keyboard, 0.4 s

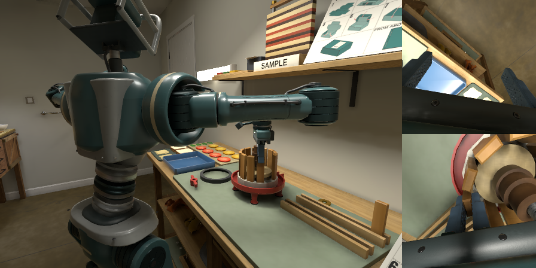R 226 267 788, 0 100 -1, 11 1 99, 11. L -380 108 1062, 0 100 0, -82 0 57, 110. Base. Camera 461, 0 20 98, 100 2 0

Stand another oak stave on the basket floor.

R> f5 x11
